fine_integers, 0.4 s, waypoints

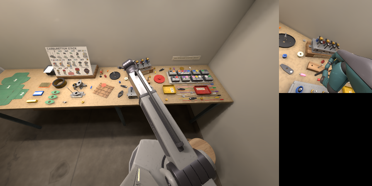R 600 468 1064, 0 0 -100, 100 6 0, 0, tips 18 38 103, 19 56 103, 7 33 70, -7 29 64, -17 31 57. Base. Camera 21 198 1678, 54 19 -82, 34 -94 0
59991,46783,106430,-21485,-22870,-17,0,1762,3817,10323,1929,5579,10293,695,3262,6978,-748,2863,6438,-1663,3093,5657,0,0,0

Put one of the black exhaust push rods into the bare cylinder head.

53270,40955,103867,-24566,-19574,91,0,1803,4343,10004,2037,4974,9910,692,3276,6961,-773,2893,6329,-1630,3086,5797,1,0,1
